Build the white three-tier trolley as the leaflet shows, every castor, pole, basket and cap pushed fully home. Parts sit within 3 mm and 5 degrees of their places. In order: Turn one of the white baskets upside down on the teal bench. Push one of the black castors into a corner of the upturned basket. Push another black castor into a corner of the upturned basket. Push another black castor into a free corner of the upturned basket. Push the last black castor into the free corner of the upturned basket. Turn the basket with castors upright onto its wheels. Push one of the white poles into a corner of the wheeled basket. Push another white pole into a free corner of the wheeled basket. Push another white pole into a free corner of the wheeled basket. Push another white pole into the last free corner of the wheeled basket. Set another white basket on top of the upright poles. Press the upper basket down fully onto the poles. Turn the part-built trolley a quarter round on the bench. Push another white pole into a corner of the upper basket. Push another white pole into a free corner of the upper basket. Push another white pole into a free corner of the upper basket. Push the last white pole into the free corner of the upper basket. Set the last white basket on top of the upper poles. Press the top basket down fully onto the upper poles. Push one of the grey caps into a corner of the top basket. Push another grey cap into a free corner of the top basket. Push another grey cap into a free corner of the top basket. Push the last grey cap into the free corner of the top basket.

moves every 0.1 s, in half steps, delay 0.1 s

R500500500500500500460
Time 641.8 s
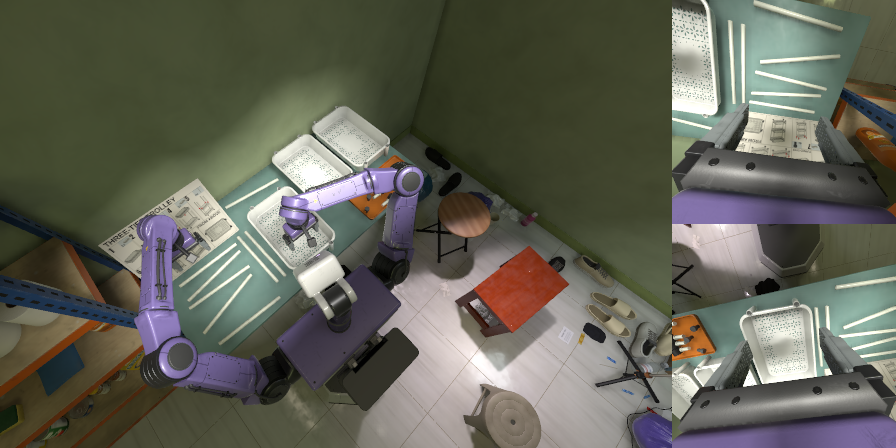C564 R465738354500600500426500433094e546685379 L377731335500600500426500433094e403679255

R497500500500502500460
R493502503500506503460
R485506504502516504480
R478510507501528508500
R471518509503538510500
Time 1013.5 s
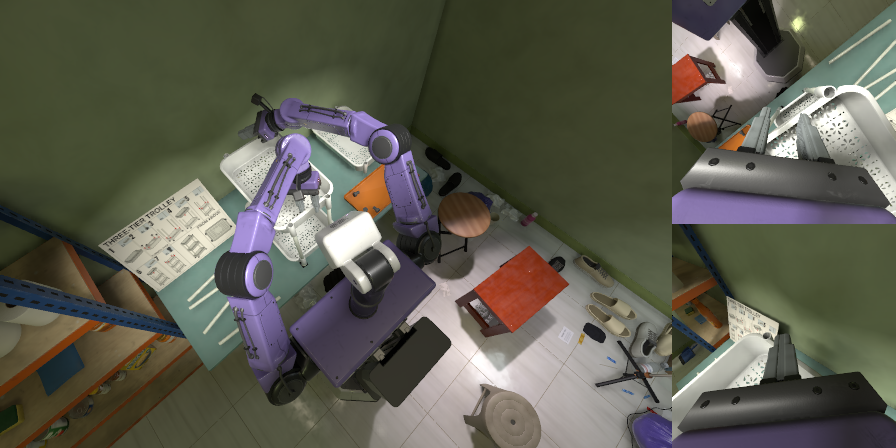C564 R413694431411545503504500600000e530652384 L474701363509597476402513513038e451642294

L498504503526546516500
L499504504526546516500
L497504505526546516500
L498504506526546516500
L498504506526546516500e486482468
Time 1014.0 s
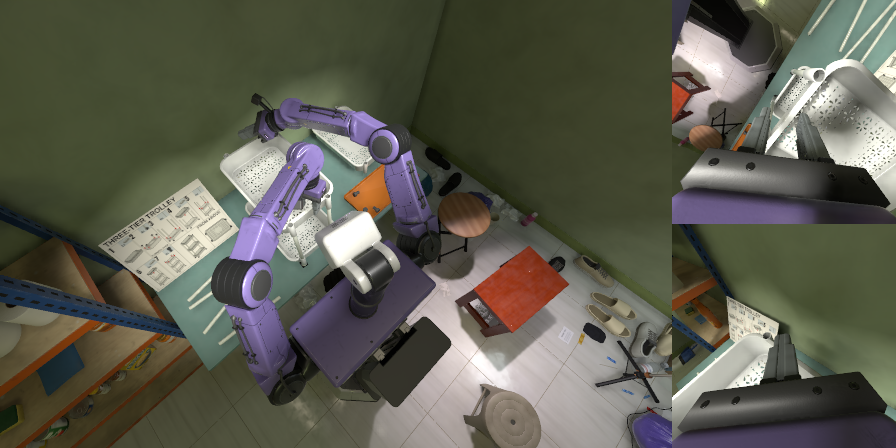C564 R413694431411545503504500600000e530652384 L474702364494599492409498542038e451638289

L499502504526546516500
L499502504526544516500
L501500506524542515500
L499502504518536513500
L499502504515528510500
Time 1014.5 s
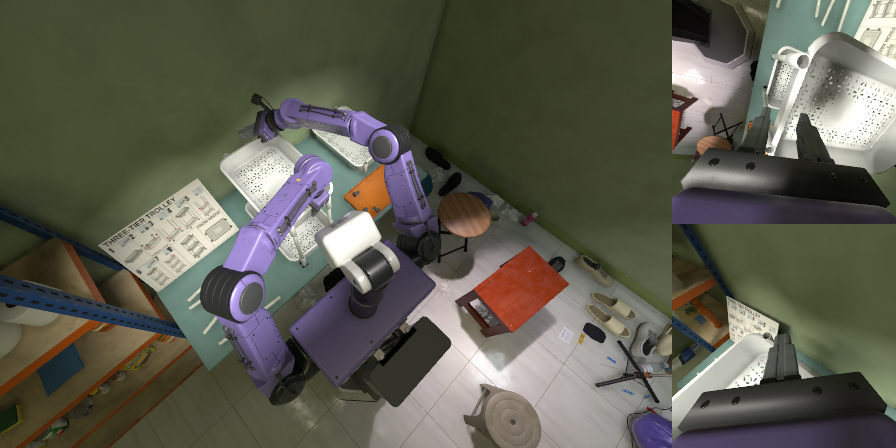C564 R413694431411545503504500600000e530652384 L473703365484598511426481564038e449634282

hold
L500500503
hold
hold
hold
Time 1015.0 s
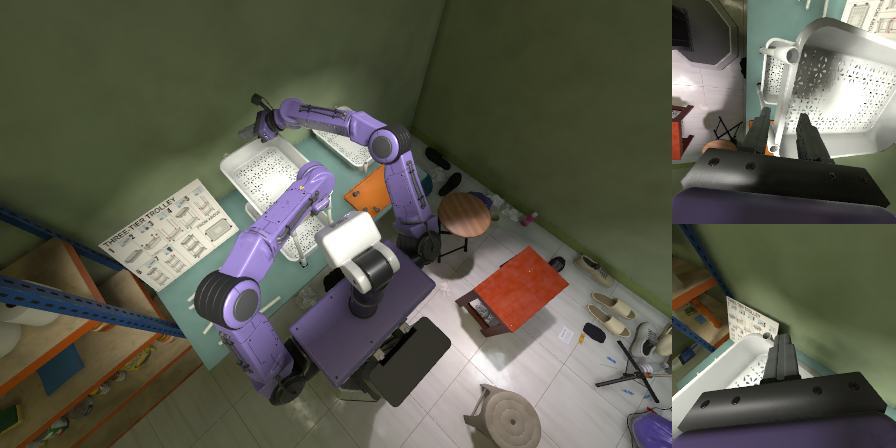C564 R413694431411545503504500600000e530652384 L474703365482596520435473572038e448634280

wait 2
L497510500
L494520501
L491538506
L489552509
L486562512e487516525
L486564512
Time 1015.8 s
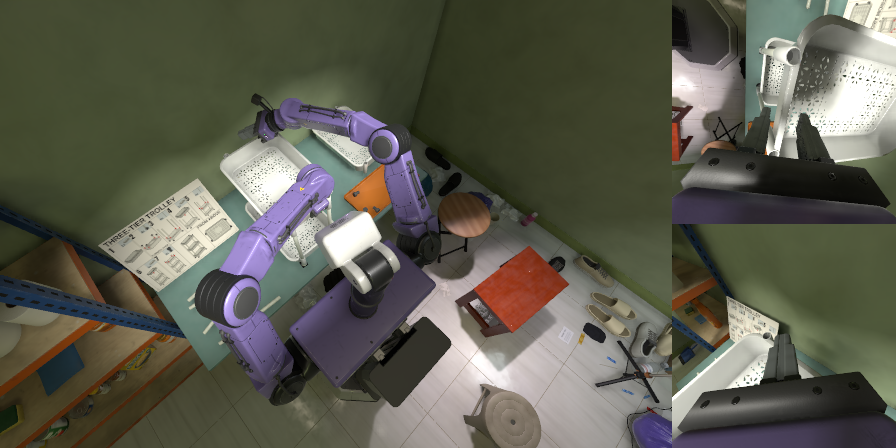C564 R413694431411545503504500600000e530652384 L473707366482596520435473571038e447634282

L489558512
L491548509
L494536505
L495526504
L496516502
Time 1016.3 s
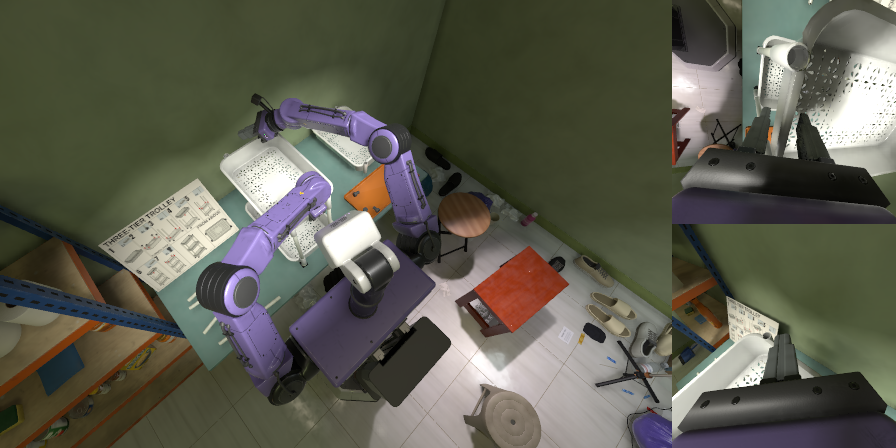C564 R413694431411545503504500600000e530652384 L470718368482596520435473571038e446637286

L499510502
hold
hold
hold
L500500500500500500462
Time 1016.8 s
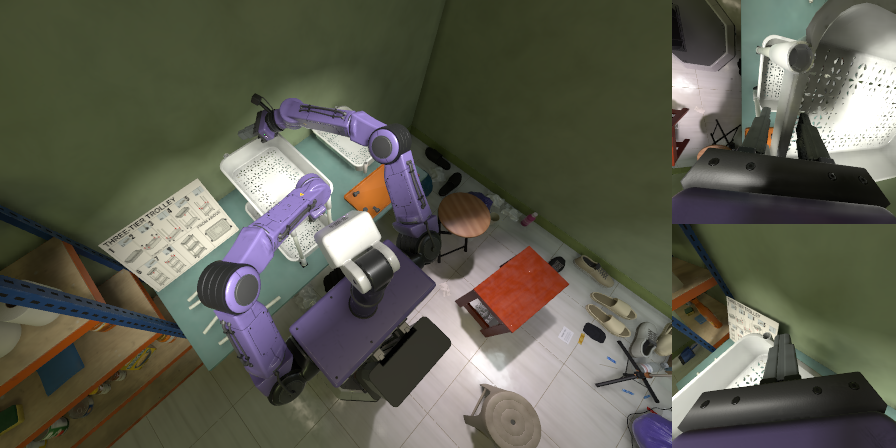C564 R413694431411545503504500600000e530652384 L470720369482596520435473571038e446638287

hold
hold
hold
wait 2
L497500500500502500500
L494500498500504500500
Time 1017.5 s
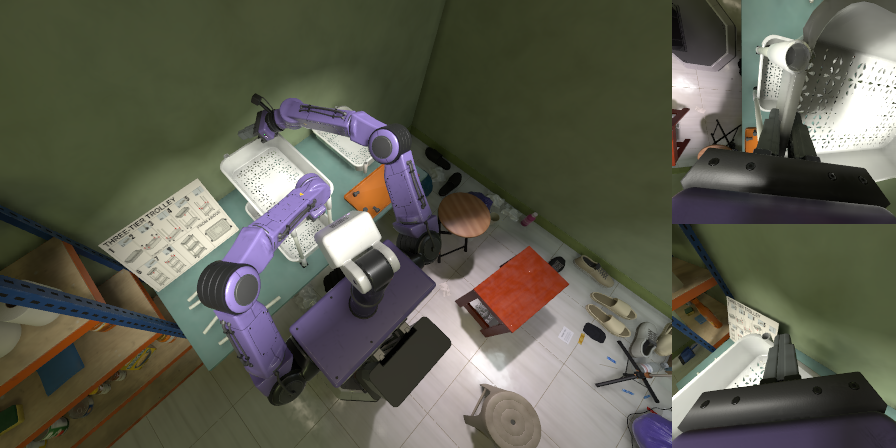C564 R413694431411545503504500600000e530652384 L470720369482596520435474572016e446638287

L487500498500508500500
L481500496500512500500
L472500495500516500500
L463500493500522500500
L456500493502526501500
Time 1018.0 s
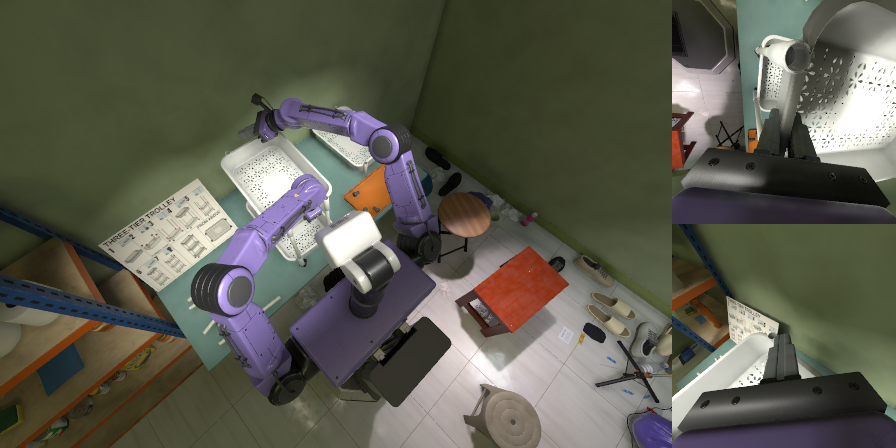C564 R413694431411545503504500600000e530652384 L467720368484597521440474576016e443638286

L449500493502530501500
L445500491502532501500
L443500491500532500500
L441500493500534500500
L440500495500534500500
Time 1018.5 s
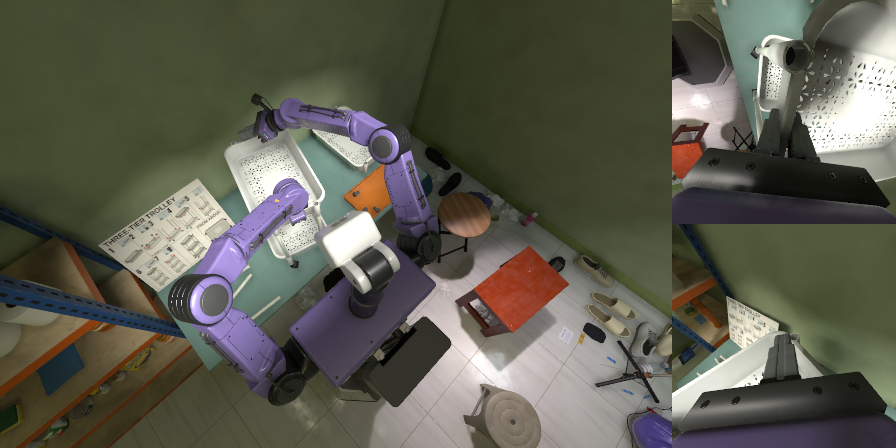C564 R413694431411545503504500600000e530652384 L458720367488596524457474587016e432640282

L442500496502536501500
L442500496502536501500e435534474
L445500495502534501500
L443500497502534501500
L444500500502534501500
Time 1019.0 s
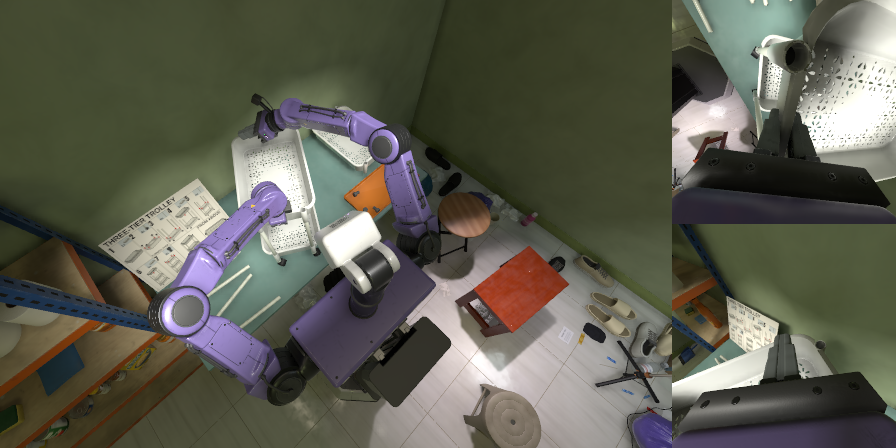C564 R413694431411545503504500600000e530652384 L448720366494596526477474594016e420645277

L446500501502536501500
L449500503502536501500
L451500504500534500500
L452500505500534500500
L454500507502534501500
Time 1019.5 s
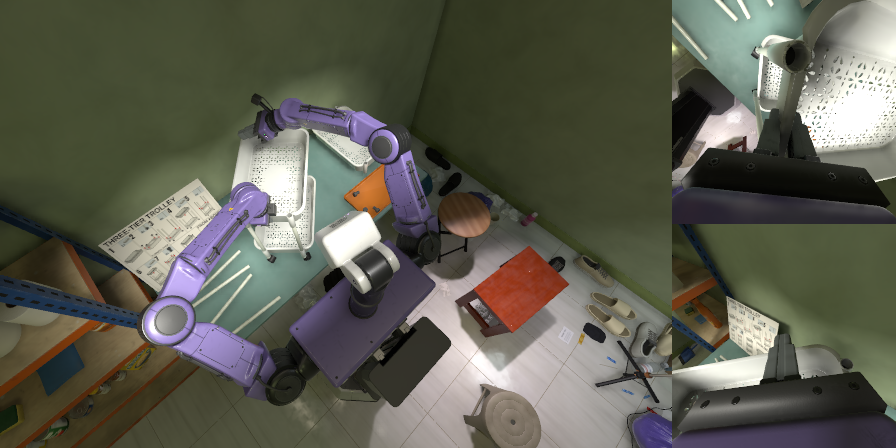C564 R413694431411545503504500600000e530652384 L437720366501597526503474596016e411652273

L455500508502536501500
L457500509502536501500
L458500512502536501500
L461500514502534501500
L464500513502534501500e480536508
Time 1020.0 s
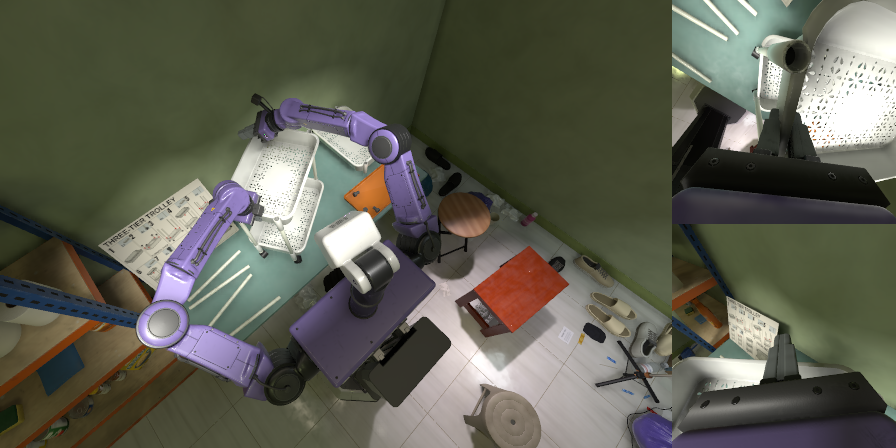C564 R413694431411545503504500600000e530652384 L429720368507597525526474593016e406659272

L467500516502534501500
L468500517500536500500
L470500518500536500500
L475500519500536500500
L476500520503534500500
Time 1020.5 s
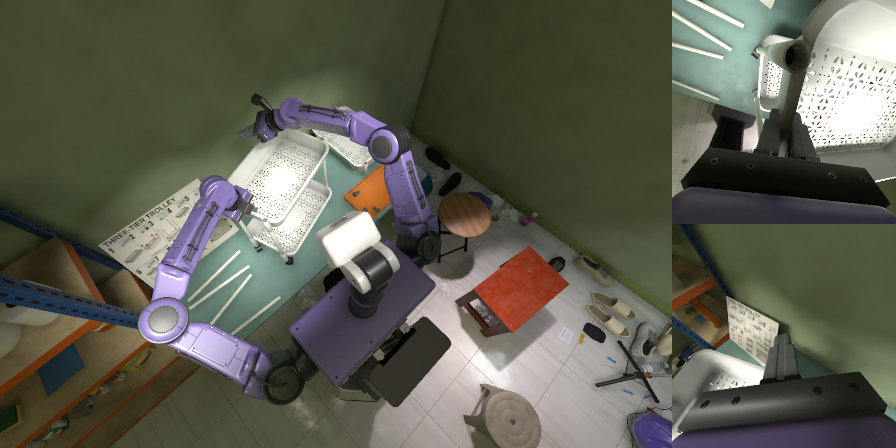C564 R413694431411545503504500600000e530652384 L423720371513597522547474584016e403665275

L481500521503534500500
L482500522503534500500
L486500520502530501500
L490500517502526501500
L494500513502518501500
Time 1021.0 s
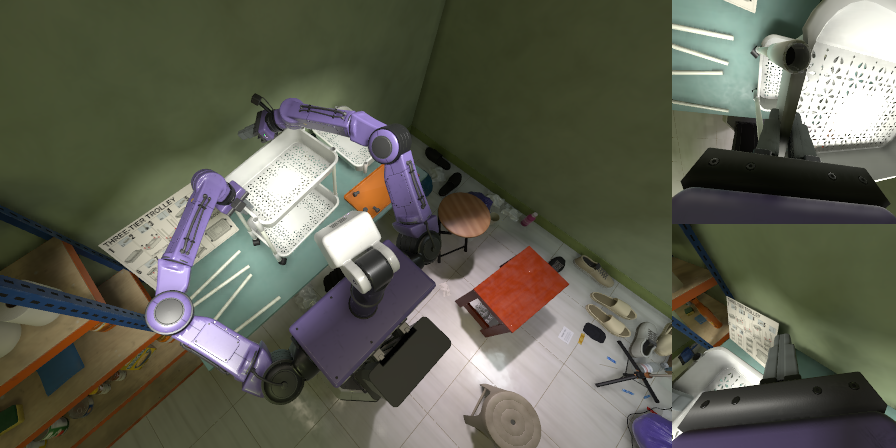C564 R413694431411545503504500600000e530652384 L419720374518596519565474571016e403669280

L496500509502512501500
hold
L499500504502504501500
hold
hold
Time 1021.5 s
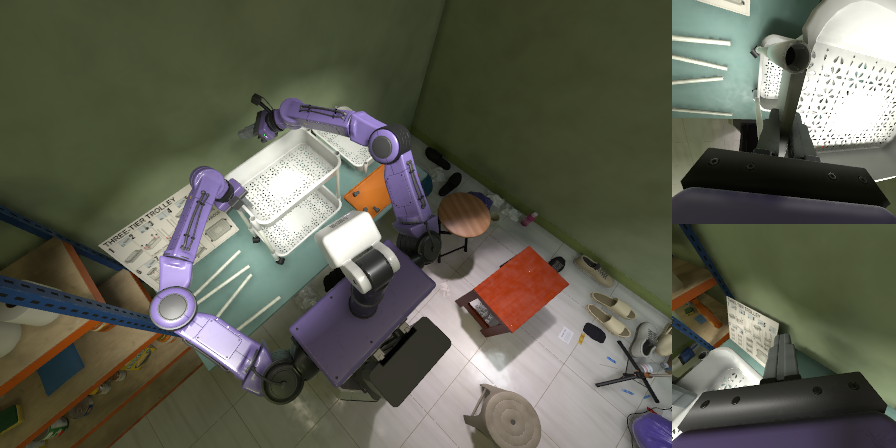C564 R413694431411545503504500600000e530652384 L418720376519596518570474567016e404670282

hold
hold
hold
L500500500502500501522
hold
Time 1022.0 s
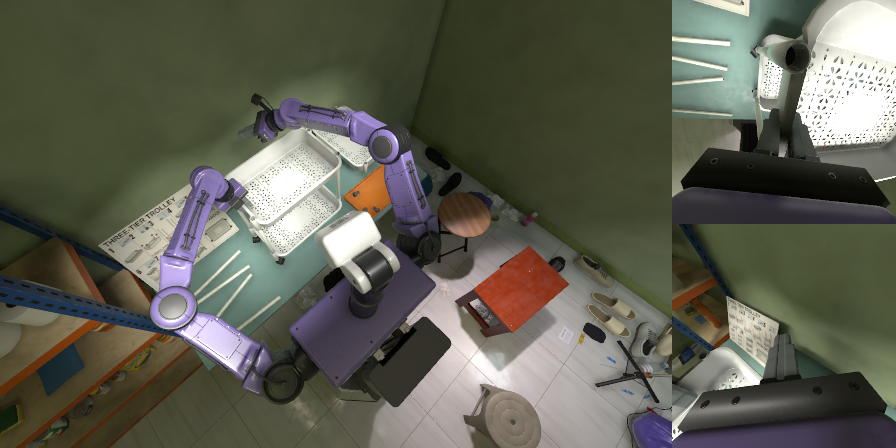C564 R413694431411545503504500600000e530652384 L419720376519596518570474566016e404670282

hold
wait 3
L498498499
L500496497
L498488496
L495474494
